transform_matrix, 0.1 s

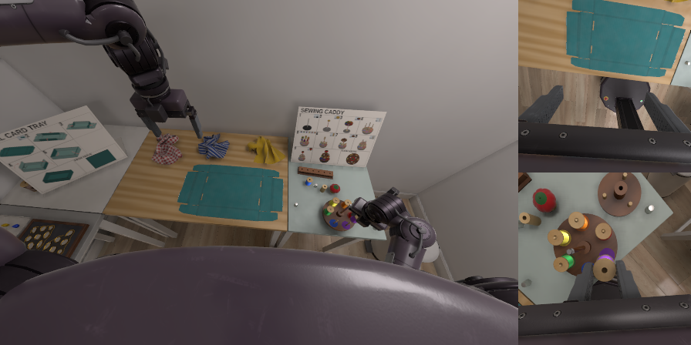R 341 -368 167, 19 -17 -97, -65 -76 0, 30. L 463 250 463, 0 0 -100, 0 -100 0, 110. Base. Camera 123 4 821, 52 2 -85, 5 -100 0
right matrix: 0.736 -0.649 0.192 0.341 -0.626 -0.761 -0.169 -0.368 0.256 0.004 -0.967 0.167; gripper: 0.030
left matrix: 1.000 0.001 -0.003 0.463 0.001 -1.000 -0.001 0.250 -0.003 0.001 -1.000 0.463; gripper: 0.110
base: 0.000 0.000 0.000

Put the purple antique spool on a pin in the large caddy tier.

right matrix: 0.730 -0.655 0.195 0.342 -0.632 -0.756 -0.169 -0.373 0.258 0.001 -0.966 0.166; gripper: 0.000
left matrix: 1.000 0.001 -0.003 0.462 0.001 -1.000 -0.001 0.249 -0.003 0.001 -1.000 0.463
